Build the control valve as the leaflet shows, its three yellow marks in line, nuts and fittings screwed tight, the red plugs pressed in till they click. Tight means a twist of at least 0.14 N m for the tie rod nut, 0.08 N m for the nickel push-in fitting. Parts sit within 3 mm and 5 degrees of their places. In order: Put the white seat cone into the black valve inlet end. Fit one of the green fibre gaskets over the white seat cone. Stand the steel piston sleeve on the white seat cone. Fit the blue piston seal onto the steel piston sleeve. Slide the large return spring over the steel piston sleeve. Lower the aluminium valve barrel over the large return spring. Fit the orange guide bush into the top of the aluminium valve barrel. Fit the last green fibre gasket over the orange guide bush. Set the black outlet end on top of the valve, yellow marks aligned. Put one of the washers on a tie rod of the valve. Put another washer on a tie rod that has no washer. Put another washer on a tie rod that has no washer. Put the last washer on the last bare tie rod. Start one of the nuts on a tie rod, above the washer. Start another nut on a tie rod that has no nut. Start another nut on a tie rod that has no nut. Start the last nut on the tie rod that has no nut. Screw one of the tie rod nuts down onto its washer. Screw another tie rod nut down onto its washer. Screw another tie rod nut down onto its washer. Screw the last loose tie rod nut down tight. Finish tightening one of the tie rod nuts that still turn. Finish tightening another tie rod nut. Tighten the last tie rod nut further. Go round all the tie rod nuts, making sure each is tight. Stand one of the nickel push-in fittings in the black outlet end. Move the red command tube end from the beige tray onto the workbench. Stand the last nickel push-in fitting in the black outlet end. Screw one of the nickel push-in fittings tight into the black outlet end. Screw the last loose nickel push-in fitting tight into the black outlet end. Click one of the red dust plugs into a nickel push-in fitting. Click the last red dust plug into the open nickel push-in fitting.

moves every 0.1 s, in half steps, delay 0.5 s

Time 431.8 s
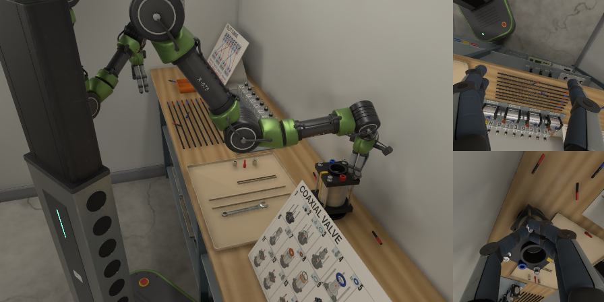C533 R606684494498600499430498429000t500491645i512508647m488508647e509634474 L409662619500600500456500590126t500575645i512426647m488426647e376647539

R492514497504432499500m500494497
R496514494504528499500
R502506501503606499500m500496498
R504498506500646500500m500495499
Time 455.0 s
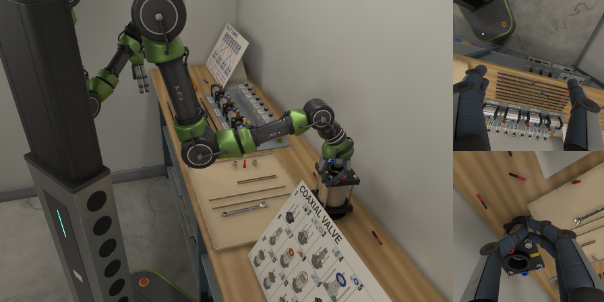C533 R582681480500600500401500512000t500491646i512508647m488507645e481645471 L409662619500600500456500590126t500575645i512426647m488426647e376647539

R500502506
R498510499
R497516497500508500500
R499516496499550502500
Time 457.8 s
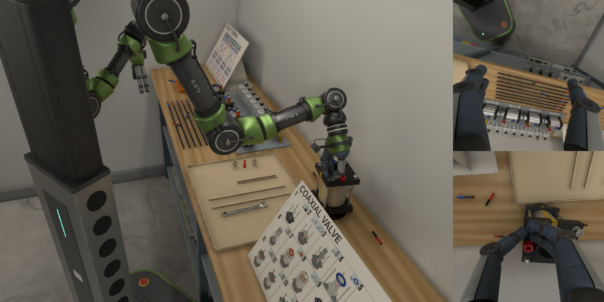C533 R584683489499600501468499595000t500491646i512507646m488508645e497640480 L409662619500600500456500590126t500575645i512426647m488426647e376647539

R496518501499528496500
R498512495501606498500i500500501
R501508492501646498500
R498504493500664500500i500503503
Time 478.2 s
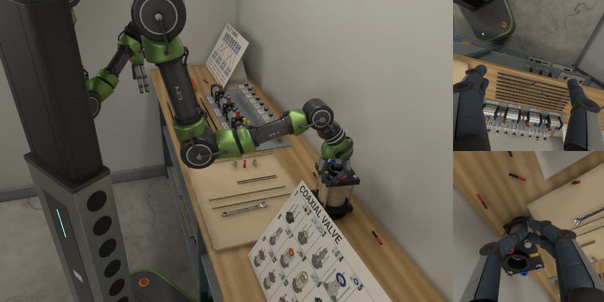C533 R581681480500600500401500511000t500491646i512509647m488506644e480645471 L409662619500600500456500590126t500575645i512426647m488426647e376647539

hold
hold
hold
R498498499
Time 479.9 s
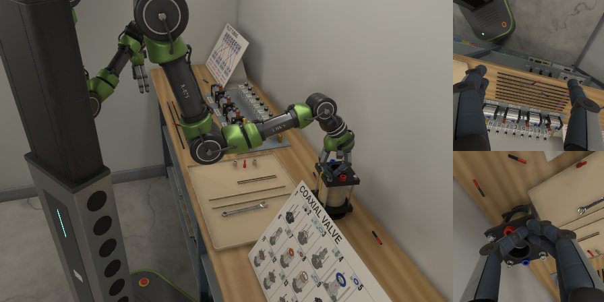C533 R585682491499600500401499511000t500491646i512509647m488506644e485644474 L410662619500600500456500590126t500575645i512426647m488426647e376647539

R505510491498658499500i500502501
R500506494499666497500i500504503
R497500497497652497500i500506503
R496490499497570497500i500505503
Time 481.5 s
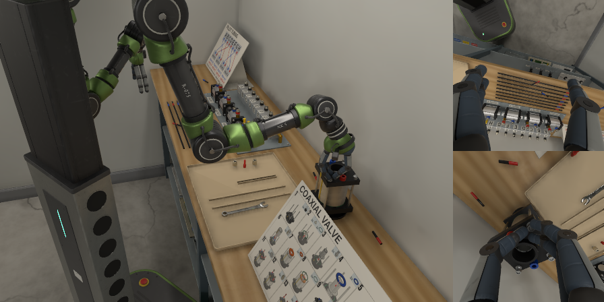C533 R585683490498600500405498530001t500491646i512511648m488506644e487643475 L409662619500600500456500590126t500575645i512426647m488426647e376647539

R499484502499476497500i500503504
R506480500500398500500t500504499i500507505
R511482499500358500500i500510504
R508494501499342497500t500500499i500510502
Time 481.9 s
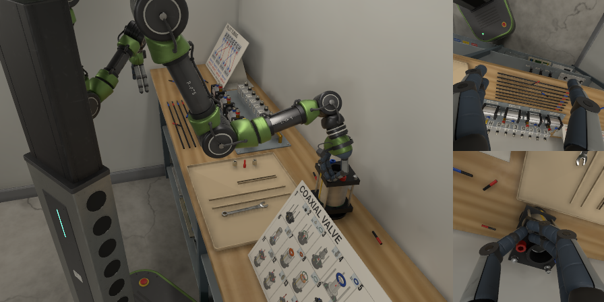C533 R584684489499600502448498585000t500490646i512505644m488507644e493641478 L409662619500600500456500590126t500575645i512426647m488426647e376647539

R503510503499352496500t500498501i500507499
R497518503499432496500t500497501i500498498
R494518500499528496500i500494497
R496510494501606498500
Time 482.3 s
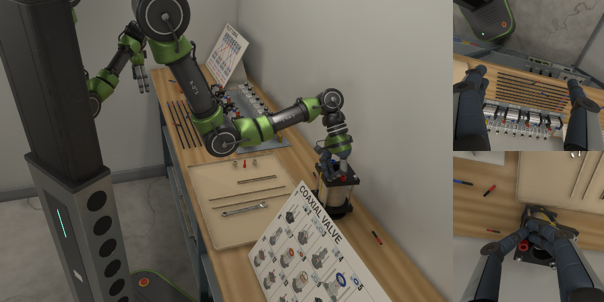C533 R584683490499600501450498587000t500492645i512507648m488507644e494641479 L410662619500600500456500590126t500575645i512426647m488426647e376647539

R501500492501646498500i500491497
R498496493499662497500i500490497
R495492496496652499500t500502499i500488497
R494486498496572499500t500503499i500488497
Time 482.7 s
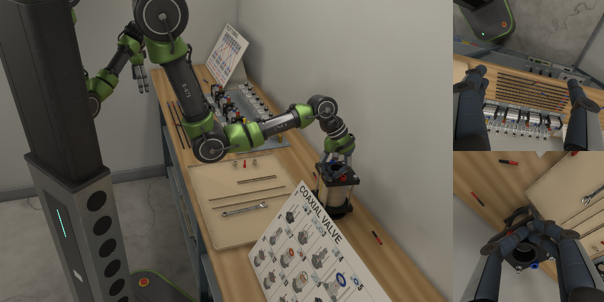C533 R585684490499600500405499531001t500492645i512514648m488506644e487643475 L409662619500600500456500590126t500575645i512426647m488426647e376647539

R498482499496476499500t500504499
R506482500498396499500t500505498i500495498
R511484498500356500500
R508494501501340498500t500499500i500511501
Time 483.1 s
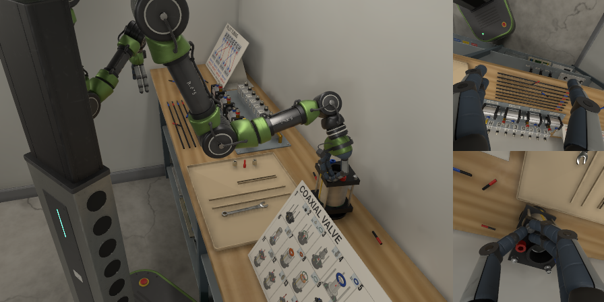C533 R585685490499600502439498579001t500490646i512509647m488507644e493641478 L409662619500600500456500590126t500575645i512426647m488426647e376647539

R503510503499352497500i500510502
R497518503499432496500i500506501
R494518500499528496500
R496514494501606498500i500498501
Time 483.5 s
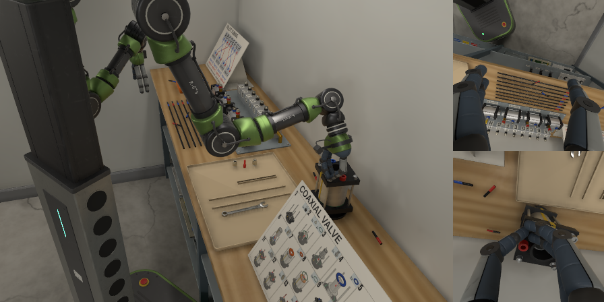C533 R584683490499600501442498582000t500492645i512502646m488506644e494641479 L409662619500600500456500590126t500575645i512426647m488426647e376647539

R501510490501646498500i500499502
R499506491498662499500i500499503
R494502492498652499500i500502504
R493496496496572499500i500506504
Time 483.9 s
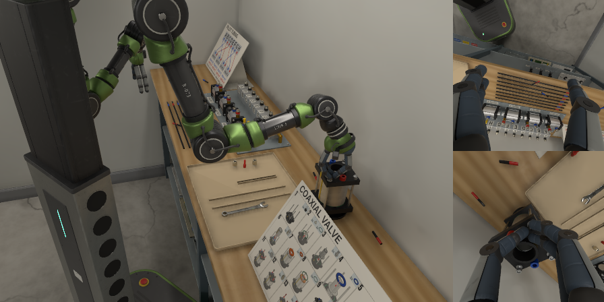C533 R585683490498600500405498530000t500492645i512509646m488506644e487643475 L409662619500600500456500590126t500575645i512426647m488426647e376647539

R494492498498476499500i500513506
R501488498498398499500i500520506
R505488498500356500500i500519506
R502500501500340500500i500517503
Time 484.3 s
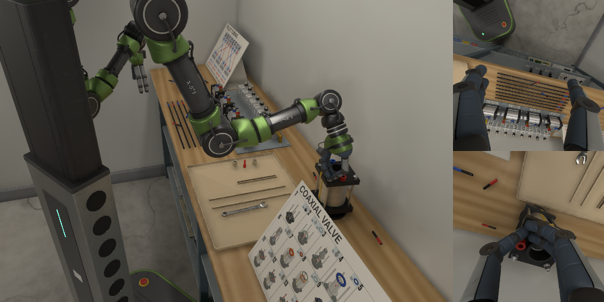C533 R585684490499600502448498585000t500491645i512502644m488506644e493641479 L409662620500600500456500590126t500575645i512426647m488426647e376647539

R501512504499352497500i500503499
R497518503499432496500i500492497
R496518499499528496500i500488497
R496510492501606498500i500490497
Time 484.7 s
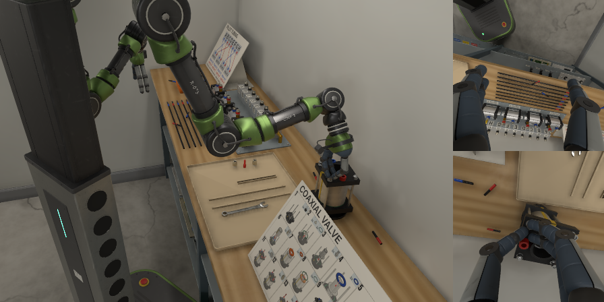C533 R585682490499600501442498582001t500491645i512511648m488506644e495641479 L410662619500600500456500590126t500575645i512426647m488426647e376647539

R501500492501646498500i500494498
R496494492499662497500t500501500i500492497
R493492496496652499500i500489496
R494486498496570499500t500502500i500486495
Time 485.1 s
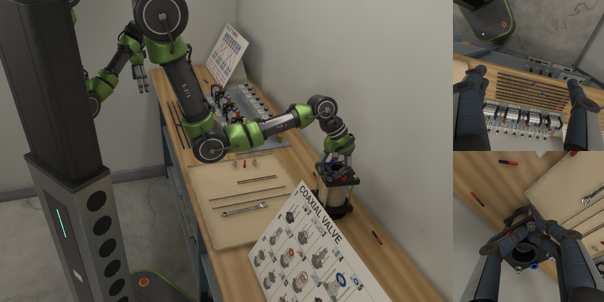C533 R585684490498600500405498530005t500491645i512519649m488506644e487643475 L409662619500600500456500590126t500575645i512426647m488426647e376647539

R497482501496474499500t500504500i500485495
R504482499498396499500t500505499
R510484497500356500500i500493497
R511494499501340498500t500499499i500507501
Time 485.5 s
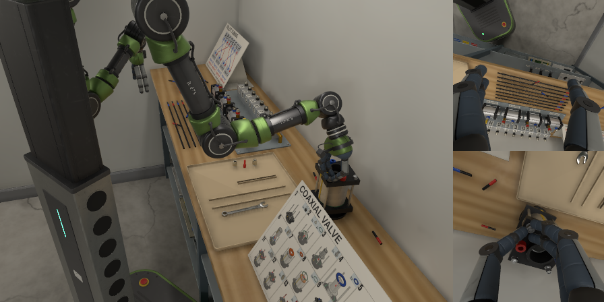C533 R585685490499600502449498586002t500490646i512511647m488506644e493641478 L409662619500600500456500590126t500575645i512426647m488426647e376647539

R505510504499350497500
R499518504499432496500i500506502
R494518500499526496500t500499500
R496514494501606498500i500502502
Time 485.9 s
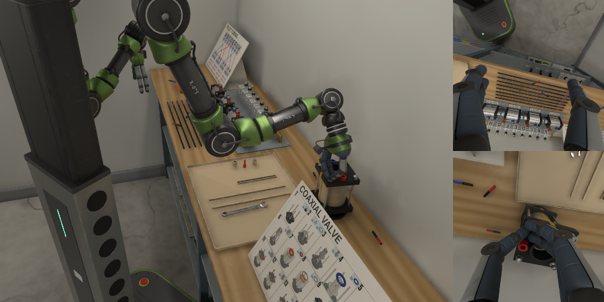C533 R584683490499600501442498582000t500492646i512501645m488506644e494641479 L409662619500600500456500590126t500575645i512426647m488426647e376647539

R501508490501646498500i500505504
R496506492498662499500i500508505
R491504495498652499500i500512506
R492496497498570499500i500516506
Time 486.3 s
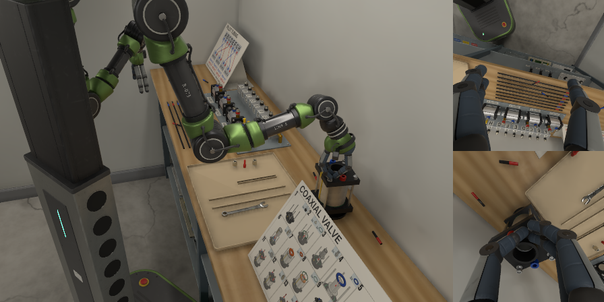C533 R585683490499600500405499531000t500491645i512507645m488506644e487643475 L409662619500600500456500590126t500575645i512426647m488426647e376647539

R497488497498474499500i500520507
R497488501498396499500i500520506
R497494503498364499500i500521505
R495498502498390499500i500507502
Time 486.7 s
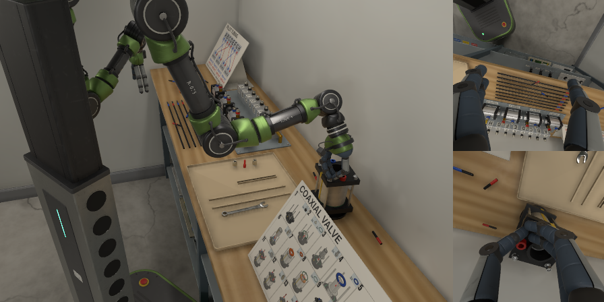C533 R585684490500600502449498586000t500491645i512502644m488506644e493641479 L409662620500600500456500590126t500575645i512426647m488426647e376647539

R497498501499432497500i500492498
Ri500486496
Ri500487496
hold
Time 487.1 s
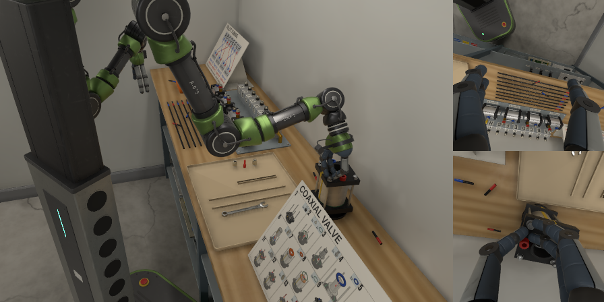C533 R585682490500600501450499587003t500491645i512514649m488506644e495641479 L410662619500600500456500590126t500575645i512426647m488426647e376647539

hold
R498506499500450500500
R498512499500416500500
R497516497500458500500
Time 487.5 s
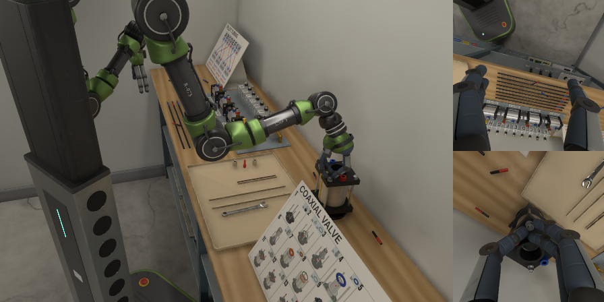C533 R585682490500600500416500554002t500491645i512513648m488506644e489643477 L409662619500600500456500590126t500575645i512426647m488426647e376647539

R498516495501536498500i500500501
R499514491501608498500i500501502
R504510489500646500500i500502504
R499506489498662499500i500504504
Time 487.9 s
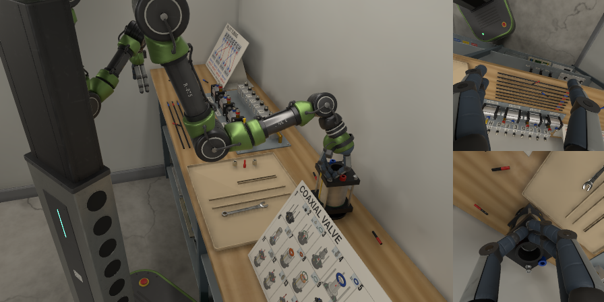C533 R585683490499600500410499544000t500491645i512508646m488506644e488643476 L409662619500600500456500590126t500575645i512426647m488426647e376647539

R496504492498652499500i500507505
R493498496496572499500i500512506
R494492498498476499500i500518506
R500490500498396499500i500520506
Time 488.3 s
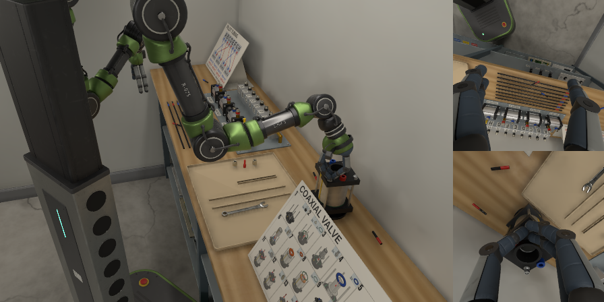C533 R584684490499600501417499556000t500491645i512504644m488506644e488643476 L409662619500600500456500590126t500575645i512426647m488426647e376647539

R504490499500356500500i500520505
R504500501498340499500
R503510503499352496500i500495498
R499516502499432496500i500488497
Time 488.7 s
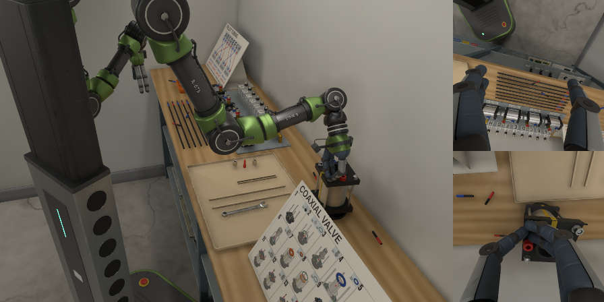C533 R585683489500600501468499595000t500491645i512503645m488506644e497640480 L410662619500600500456500590126t500575645i512426647m488426647e376647539

R496516499499528496500i500487496
R498508495499606497500
R499502491499646497500i500494498
R496498492499662497500i500492497
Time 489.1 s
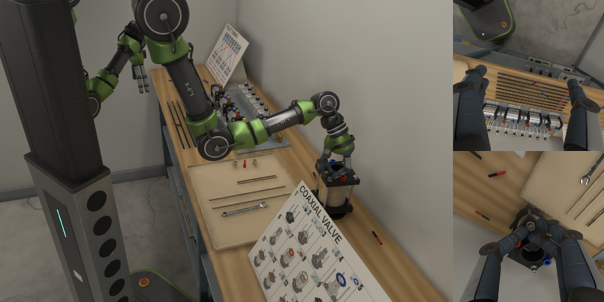C533 R585683490498600501413498550007t500491645i512523651m488506644e490643477 L409662619500600500456500590126t500575645i512426647m488426647e376647539

R494494494497652497500t500502500i500491497
R494488498496570499500t500503500i500490497
R498482499498474499500t500505500
R503482499498396499500t500505499i500495499
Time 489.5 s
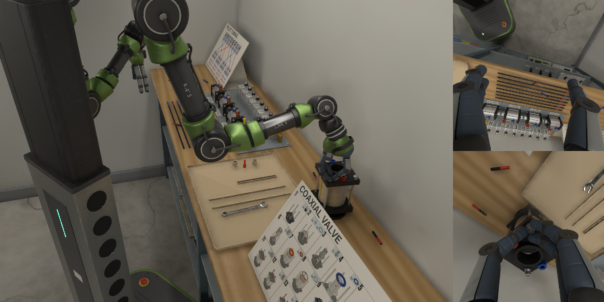C533 R585685490499600501413498548001t500490645i512511647m488506643e488643476 L409662619500600500456500590126t500575645i512426647m488426647e376647539

R510484497500356500500
R509496499499340497500t500498500i500505501
R505510504499352497500t500497500i500506501
R499518504499432496500i500505501
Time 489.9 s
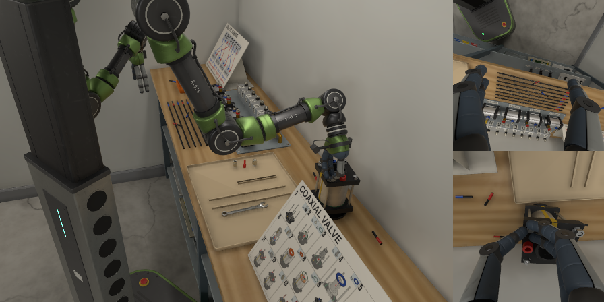C533 R584684490500600501468499595000t500490646i512505646m488508644e496640480 L409662619500600500456500590126t500575645i512426647m488426647e376647539

R494518500499528496500t500499500i500501500
R496510494501606498500
R499504491501646498500i500501501
R498500493500664500500i500504503
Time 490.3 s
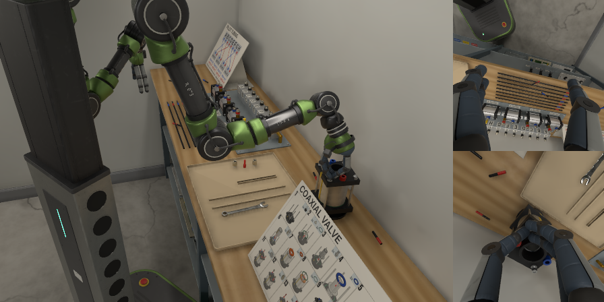C533 R585683490498600501413498550000t500493646i512505646m488506644e490642477 L409662619500600500456500590126t500575645i512426647m488426647e376647539

R493498496498654499500t500501499i500507504
R494492500496572499500i500509504
R497488501496476499500i500510505
R504484501498396499500i500511504
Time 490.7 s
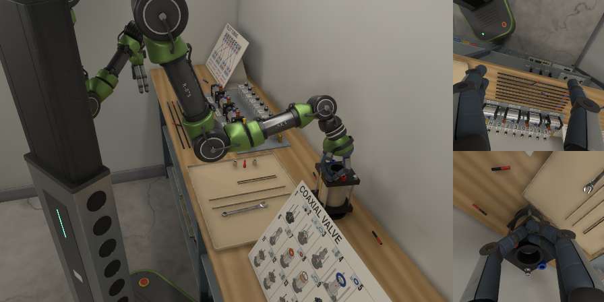C533 R585684490499600501417499556000t500490646i512506645m488506643e488643476 L409662619500600500456500590126t500575645i512426647m488426647e376647539

R507486498501356498500t500499501i500499499
R504496499501342498500
R501510503499352496500
R497516501499434496500
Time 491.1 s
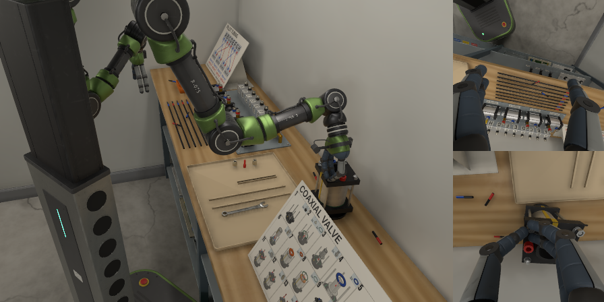C533 R584684489500600501468499595000t500491645i512507647m488506644e497640480 L410662619500600500456500590126t500575645i512426647m488426647e376647539

R496518501499528496500
R498510495501606498500
R501504492501646498500i500499500
R498500493498662499500t500502499i500501501
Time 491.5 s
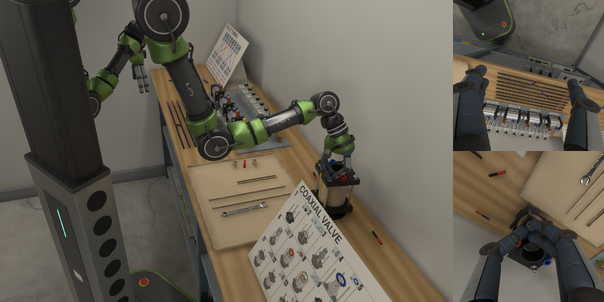C533 R585683490498600501413498550000t500490646i512510647m488506644e490643477 L409662619500600500456500590126t500575645i512426647m488426647e376647539

R494498494496652499500i500502502
R494492498496572499500t500503498i500503503
R497486501498476499500i500504503
R503484499500398500500i500505503
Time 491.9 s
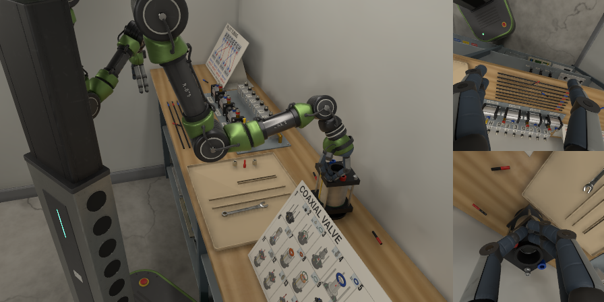C533 R585684490499600501412499548000t500490646i512507646m488506643e488643476 L409662619500600500456500590126t500575645i512426647m488426647e376647539

R507486498501358498500t500499501i500500499
R504498499501342498500
R503510503499352496500
R497516501499432496500
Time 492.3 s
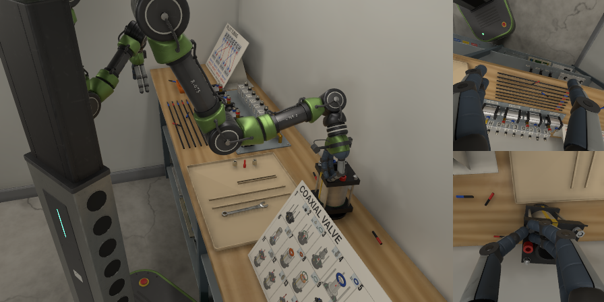C533 R584684489500600501467499594000t500492645i512507647m488507644e497640480 L410662619500600500456500590126t500575645i512426647m488426647e376647539

R496516499499528496500
R498510495501606498500
R501506492500648500500
R498502493498664499500i500501501
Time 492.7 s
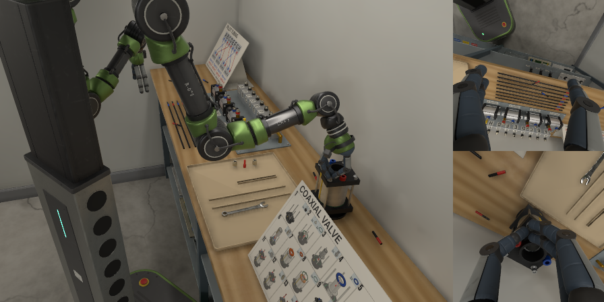C533 R585683490498600501413498550000t500491645i512508647m488506644e490643477 L409662619500600500456500590126t500575645i512426647m488426647e376647539

R494500494496654499500
R494494498496572499500t500499500i500502501
R496488499496476499500i500502502
R503484499498396499500
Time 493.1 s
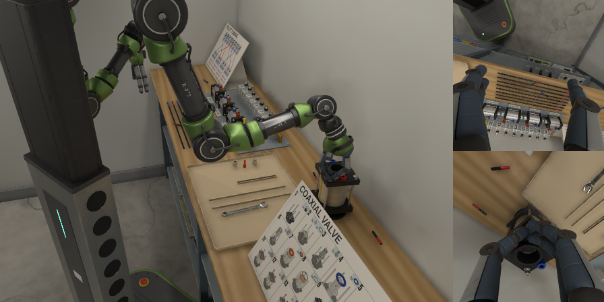C533 R585684490499600501417498556000t500491645i512508646m488505642e488643476 L409662619500600500456500590126t500575645i512426647m488426647e376647539

R505484498500356500500i500500499
R504496499499342497500t500501500i500498498
R503508503499352497500
R497518501499434496500
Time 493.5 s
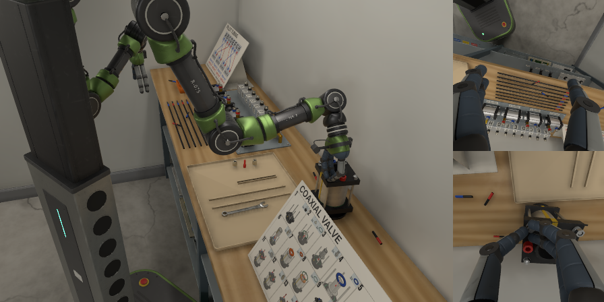C533 R584684489500600501468499595000t500491645i512508647m488506644e497640480 L410662619500600500456500590126t500575645i512426647m488426647e376647539

R496518501499528496500
R498510495501606498500
R499504491500646500500i500502502
R496500492498662499500i500505504
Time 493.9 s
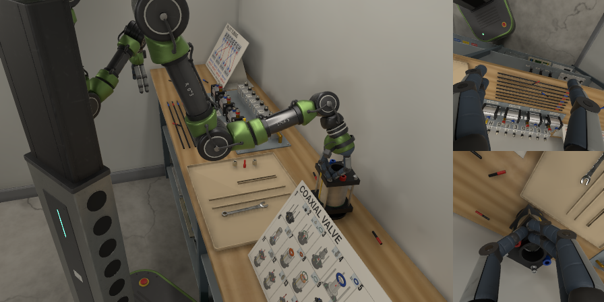C533 R585683490498600501419498559000t500490645i512508647m488506644e490643477 L409662619500600500456500590126t500575645i512426647m488426647e376647539

R491498497496652499500i500507504
R494490498496572499500i500509505
R501484498498476499500i500512505
R502484501500398500500i500514505
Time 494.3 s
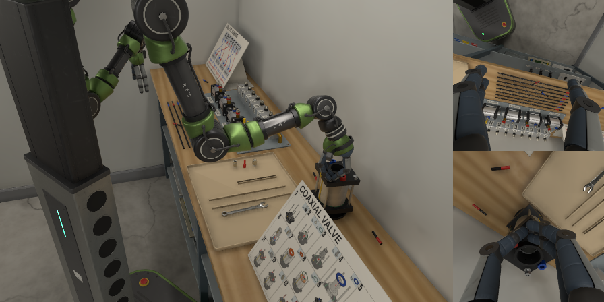C533 R585684490499600501417499556000t500491646i512505645m488505643e487643476 L409662619500600500456500590126t500575645i512426647m488426647e376647539

R499490504501366498500i500500499
R495496502499392497500i500494496
R496498501499434496500
R498498499i500497499
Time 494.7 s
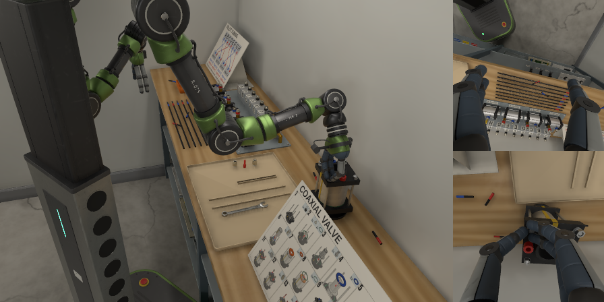C533 R584684489500600501467499594000t500491646i512506647m488506644e497640480 L410662619500600500456500590126t500575645i512426647m488426647e376647539

Ri500499500
hold
hold
R500506500500450500500
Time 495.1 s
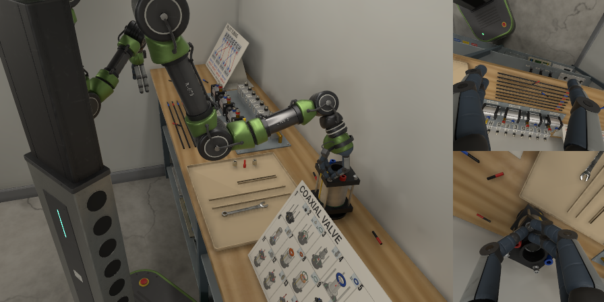C533 R584683490499600501420499560000t500491646i512510647m488506644e490643477 L409662619500600500456500590126t500575645i512426647m488426647e376647539

R502512501498416499500
R502516501498456499500
R501514498499536497500
R500508494501610498500i500499500
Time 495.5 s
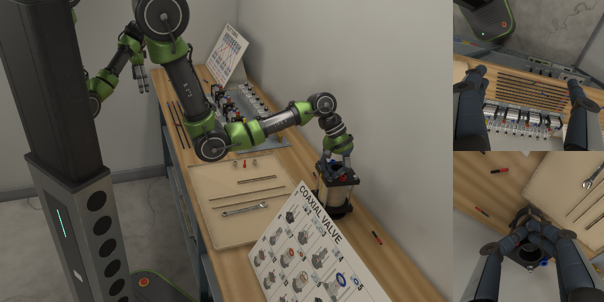C533 R585683490500600501415500553000t500491646i512508647m488506644e488643476 L409662619500600500456500590126t500575645i512426647m488426647e376647539

R501504492500648500500
R498500493498664499500
R495498496496652499500i500500502
R496492499496572499500i500501502
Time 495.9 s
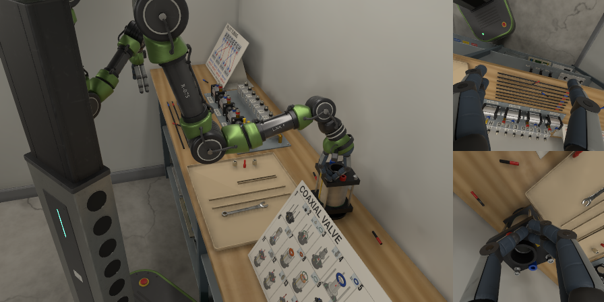C533 R585684490499600500404500529000t500491645i512509647m488506644e486644475 L409662619500600500456500590126t500575645i512426647m488426647e376647539

R497486501499476497500t500501499
R504484499499398497500
R510484497501356498500t500501500i500501499
R507496498499340497500i500501498
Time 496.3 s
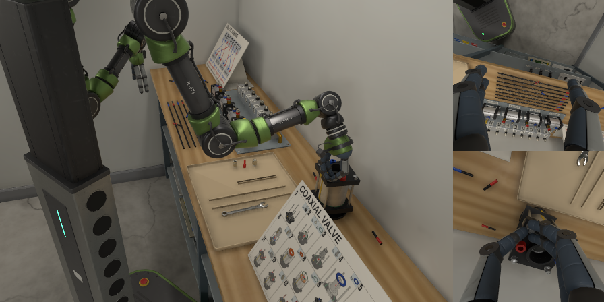C533 R584685489499600501448498585000t500490646i512507646m488506644e493641478 L409662619500600500456500590126t500575645i512426647m488426647e376647539

R504508501499352497500t500500501i500501498
R497518501499432496500i500500499
R496518501499528496500i500499500
R496510494499606497500
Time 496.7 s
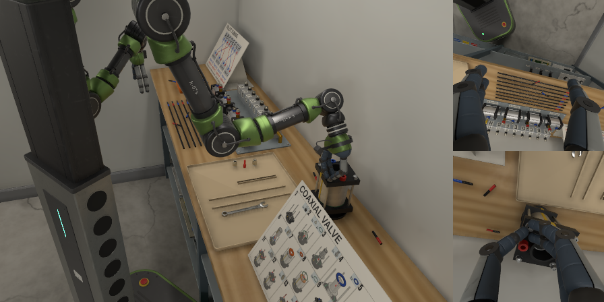C533 R584684490499600501450499586000t500491645i512508648m488506644e494641479 L410662619500600500456500590126t500575645i512426647m488426647e376647539

R501506492500648500500i500497501
R499500491498664499500t500500499i500498502
R494496494496654499500t500501498
R494492498497572497500i500500502
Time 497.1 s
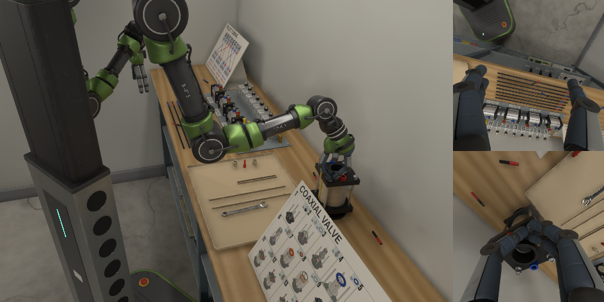C533 R585684490499600500405499530000t500491646i512510646m488506643e487644475 L409662619500600500456500590126t500575645i512426647m488426647e376647539

R498486499497476497500t500502498i500503502
R504484499498396499500t500502499i500506501
R509484499500356500500t500501501i500508501
R506496500499342497500t500499502i500508499
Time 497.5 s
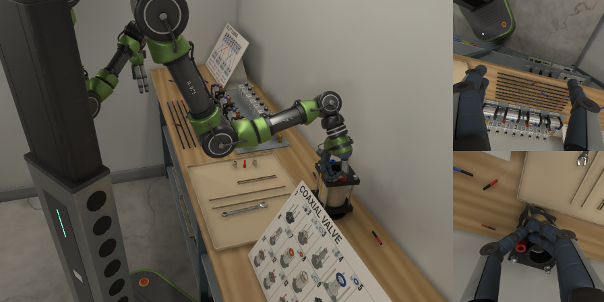C533 R584685490499600502447498585000t500490646i512506647m488507644e493641478 L409662619500600500456500590126t500575645i512426647m488426647e376647539

R501510503499352496500i500501499
R497518501499434496500i500497499
R494518498499528496500i500495499
R496510494501606498500i500495499
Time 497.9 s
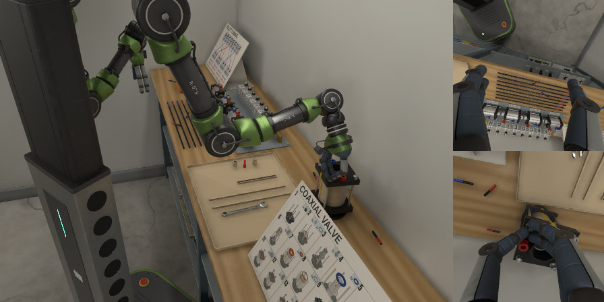C533 R585683490499600501441499581000t500492644i512509648m488506644e494641479 L410662619500600500456500590126t500575645i512426647m488426647e376647539

R499502491500646500500i500494499
R498500493498662499500t500501499i500494499
R496496494496654499500t500503498i500494499
R494492498496572499500i500495500
